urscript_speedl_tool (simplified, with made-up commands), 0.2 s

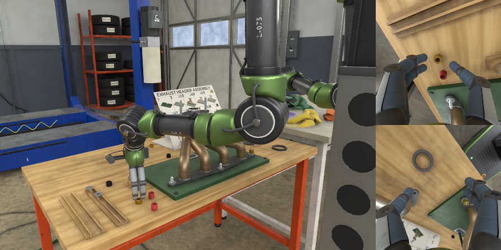R 388 322 1215, 0 100 0, -3 0 -100, 100, tips 0 -59 145, 12 58 147, -12 58 146. L -162 412 781, 3 100 -9, -29 10 95, 43, tips 0 31 146, 12 -29 146, -12 -30 146. Base. Camera 453, 0 25 97, 100 1 0

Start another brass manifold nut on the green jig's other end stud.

right: speedl(in_tool([0.000, 0.000, 0.000, 0.00, 0.00, 0.00]), a=5)
right: rq_move(52)
right: set_thumb([0.000, 0.000, 0.000])
right: set_index([0.000, 0.000, 0.000])
right: set_middle([0.000, 0.000, 0.000])
left: speedl(in_tool([0.001, 0.006, 0.055, -0.01, 0.01, 0.01]), a=5)
left: rq_move(184)
left: set_thumb([0.000, -0.020, 0.000])
left: set_index([0.000, 0.018, 0.000])
left: set_middle([0.000, 0.017, 0.000])
set_base([0.000, 0.000, 0.00])
